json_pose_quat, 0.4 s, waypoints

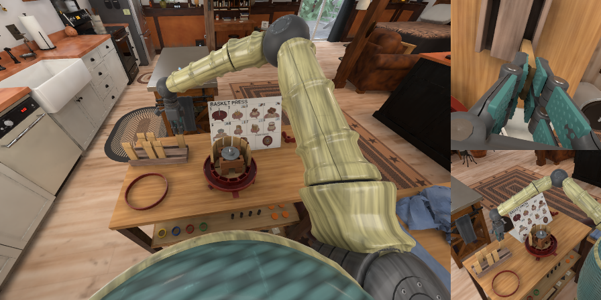R 832 -11 167, 0 1 -100, 97 -25 0, 8. Base. Camera 127 -27 704, 65 -23 -72, -33 -94 0
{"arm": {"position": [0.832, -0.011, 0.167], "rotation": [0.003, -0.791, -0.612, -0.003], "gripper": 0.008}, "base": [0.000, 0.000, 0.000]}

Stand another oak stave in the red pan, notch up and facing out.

{"arm": {"position": [0.795, -0.024, 0.234], "rotation": [0.002, -0.858, -0.513, -0.005], "gripper": 0.000}, "base": [0.000, 0.000, 0.001]}
